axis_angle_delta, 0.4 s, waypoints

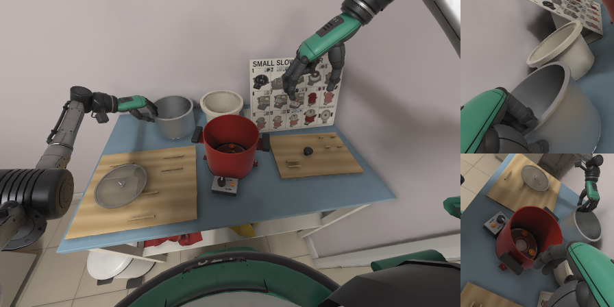R 424 -265 316, -4 -20 -98, 17 96 -21, 75, tips 15 2 124, 24 92 125, 6 92 125, -10 40 66, -21 39 59. L 661 221 92, 17 -30 -94, -45 82 -35, 0, tips 15 -41 123, 21 -52 126, 3 -53 124, -12 -58 121, -27 -70 109. Base. Head -9 48. Camera 103 -12 514, 61 -10 -79, -16 -99 1

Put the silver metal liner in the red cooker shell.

right position: -0.1 0.0 0.0; gripper: 7.4; thumb: 0.0 -0.1 0.0; index: 0.0 0.0 0.0; middle: 0.0 0.0 0.0; ring: 0.0 0.0 0.0; little: 0.0 0.0 -0.1
left position: -0.1 0.0 7.6; rotation: -0.81 -0.56 0.18 0.6; thumb: 0.7 -4.1 -2.7; index: -0.3 2.6 -1.5; middle: 0.1 1.1 -0.6; ring: 0.0 0.3 -0.1; little: 0.0 0.2 0.0
base: 0.0 0.0 0.0
